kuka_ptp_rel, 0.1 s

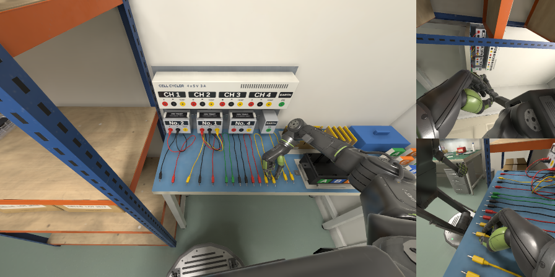R joints 49 49 -63 57 113 -98 -65, 367 -326 14, -65 4 -76, 15 99 -7, 0, tips 15 37 124, 16 58 125, 6 44 69, -9 40 61, -21 40 55. L joints -45 13 12 76 145 -104 -17, 70 212 47, -6 -75 66, -96 22 15, 10, tips 15 -34 125, 21 -59 126, 4 -59 126, -13 -60 122, -28 -62 109. Torso joints 443. Base. Head -9 49. Camera 97 -12 610, 65 -10 -75, -15 -99 0

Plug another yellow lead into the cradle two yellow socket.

R: PTP_REL {A1 0.05, A2 0.22, A3 0.08, A4 0.29, A5 0.07, A6 -0.11, A7 0.17}
R: SET_thumb({thumb_x 0.0, thumb_y -1.2, thumb_z 0.1})
R: SET_index({index_x 0.0, index_y 2.1, index_z 0.1})
R: SET_little({little_x -0.5, little_y -0.2, little_z -1.6})
L: GRIP(9.8)
